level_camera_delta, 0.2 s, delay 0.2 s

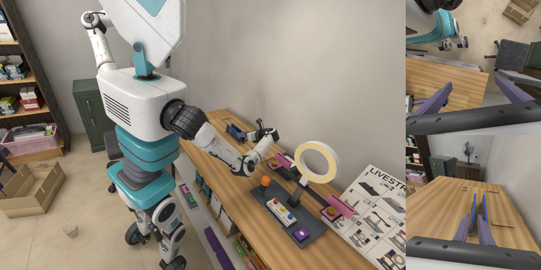R 283 634 970, -42 50 76, 88 0 48, 23. L -229 248 1065, 0 100 0, -75 0 66, 128. Base. Camera 720, 3 56 83, 100 -6 0

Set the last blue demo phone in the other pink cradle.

R500523500500500500500 B500500500
